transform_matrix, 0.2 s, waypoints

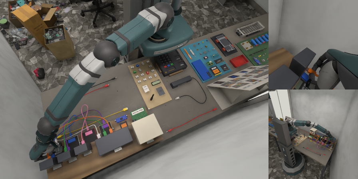R 408 -731 938, 25 -2 -97, 11 -99 5, 0, tips 18 35 106, 19 55 107, 7 45 62. Base. Camera 520 -355 1690, -33 18 -93, 40 92 3
matrix: 0.961 0.107 0.255 0.408 0.115 -0.993 -0.017 -0.731 0.251 0.046 -0.967 0.938; gripper: 0.000; thumb: 0.018 0.035 0.106; index: 0.019 0.055 0.107; middle: 0.007 0.045 0.062
base: 0.000 0.000 0.000

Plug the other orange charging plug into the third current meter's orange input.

matrix: 0.962 0.098 0.254 0.409 0.101 -0.995 0.000 -0.730 0.252 0.026 -0.967 0.940; gripper: 0.001; thumb: 0.022 0.056 0.092; index: 0.024 0.036 0.093
